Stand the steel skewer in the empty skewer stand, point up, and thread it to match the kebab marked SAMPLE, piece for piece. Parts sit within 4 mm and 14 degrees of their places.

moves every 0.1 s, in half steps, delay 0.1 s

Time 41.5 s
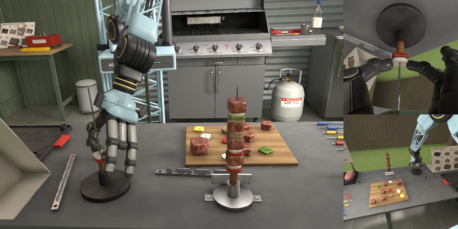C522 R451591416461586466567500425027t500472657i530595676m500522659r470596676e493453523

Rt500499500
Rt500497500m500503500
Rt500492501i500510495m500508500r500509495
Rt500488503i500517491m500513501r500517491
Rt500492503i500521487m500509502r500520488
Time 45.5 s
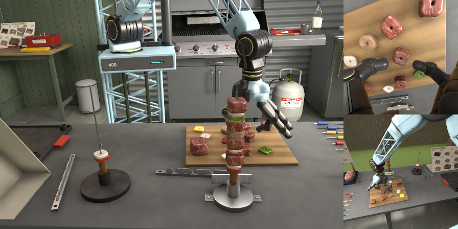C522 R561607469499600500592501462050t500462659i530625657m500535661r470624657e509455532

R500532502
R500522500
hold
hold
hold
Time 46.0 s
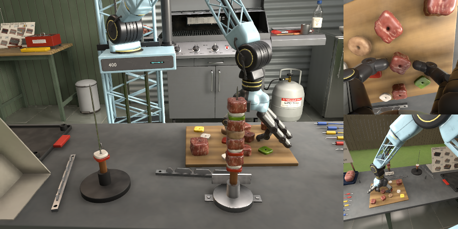C522 R561612469500600500592500462050t500462659i530625657m500535661r470624657e510458530

hold
Rt500504499m500497499
Rt500505499m500495499
hold
Rm500496499
Rt500502499m500494499
Rt500505500
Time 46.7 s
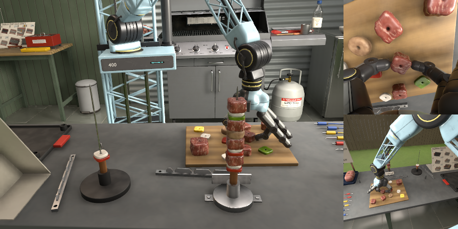C522 R561612469500600500592500462041t500467658i530625657m500530660r470624657e510458530

Rt500501500m500499500
Rt500503499i500498501m500498499r500499501
Rt500504498i500494505m500494497r500495505
Ri500493506r500491508
Rt500504499i500492506
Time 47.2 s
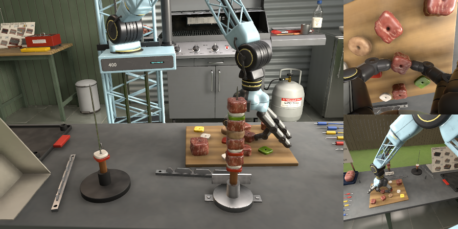C522 R561612469500600500592500462037t500468658i530622659m500528660r470623659e510458530

Ri500492506r500492506
Ri500492506r500492506
Ri500492505r500492505
R500494502i500492505r500494504
R498486502i500492505
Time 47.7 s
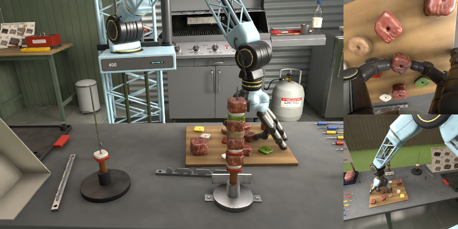C522 R562612469500600500592500462036t500469658i530609669m500528659r470610669e510457530

R494472500i500492505r500494503
R486458493i500492504r500496502
R471444488r500496502
R451436481500502500500i500496502r500495503
R432428472500508500500i500496501
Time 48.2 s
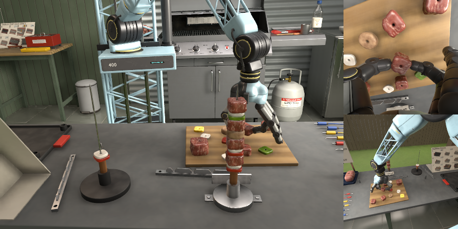C522 R559604468500600500592500462036t500469658i530598675m500528659r470603672e506452532

R414424465502512500500
R404422458502514500500
R398422456502516500500
R396424454500516502500e445462515
R397426452500516502500e449468515
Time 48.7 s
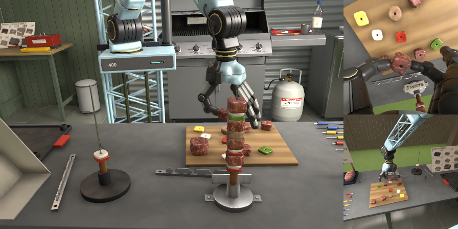C522 R534582458501600500587499451036t500469658i530594676m500528659r470599675e487438536

R397428452500516502500e449472511
R395430450502516500500e450476507
R393432450502516500500
R395432448500516502500
R395434448500516502500
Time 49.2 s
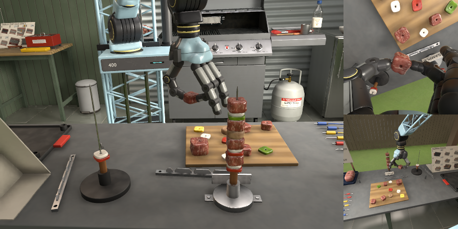C522 R510565446501600500580500440036t500469658i530594676m500528659r470599675e476432538

R395434446500516500500
R393438446502516500500
R391440446500516500500
R391444444500514502500
R389446443500512502500
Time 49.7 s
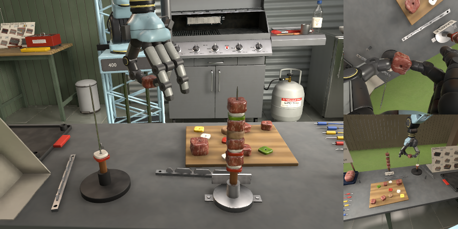C522 R482549432501600500571500429036t500469658i530594676m500528659r470599675e465431536

R397456446500508500500
R405468450
R418480459
R434492466
R457498477
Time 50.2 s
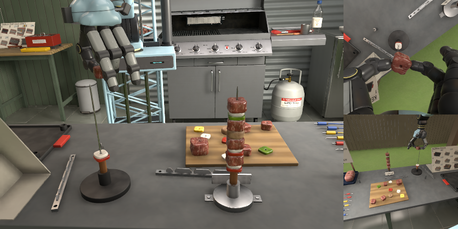C522 R456538419501600500566500425036t500469658i530594676m500528659r470599675e455434530

R480500491
hold
hold
hold
R498506502
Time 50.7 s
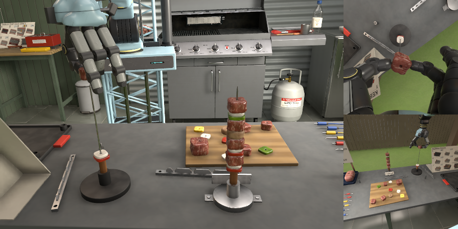C522 R451538416500600500566500425036t500469658i530594676m500528659r470599675e453436527

R500514504
R500520502
R500524500500500502500
R500532500496500506500
R500540500491500512500
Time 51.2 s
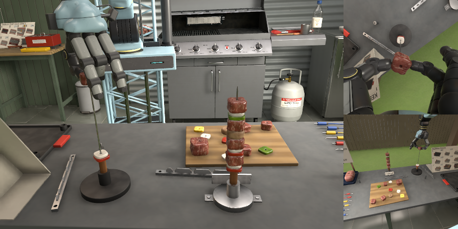C522 R451542417500600500566500425036t500469658i530594676m500528659r470599675e453436527

R500544502483500517500t500504498m500495499
R502546500479500523500e551488523
R500544502476500527500
R502546500476500529500
R500548500474500529500
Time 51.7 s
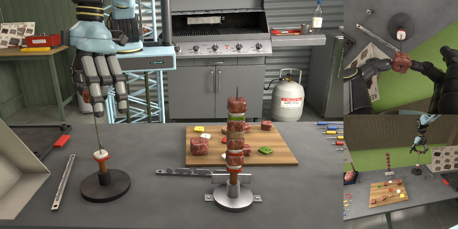C522 R450553416484598486566500425035t500470657i530594676m500528660r470599675e462435530

R500548500474500529500
R500552500476500527500
R500560500481498523500
R500574500489498515500
R500584500
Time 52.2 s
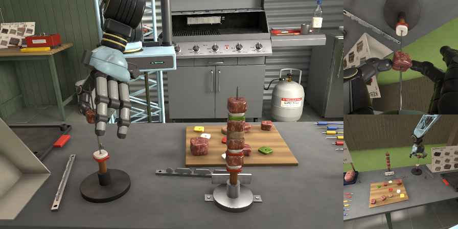C522 R449568415463587467566500425034t500470657i530594676m500527660r470599675e483440531

R498582500498500502500
R498570500
R500552500
R498540500
R498522500
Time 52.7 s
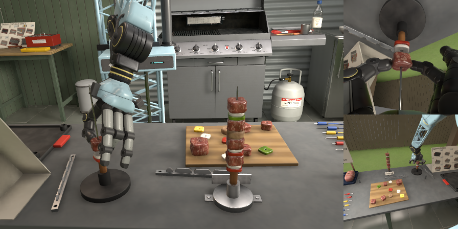C522 R449585415461586466566500425034t500470657i530594676m500527660r470599675e488448525

hold
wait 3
Rt500501500m500499500
Rt500499500m500501500
hold
Rt500499500m500501500
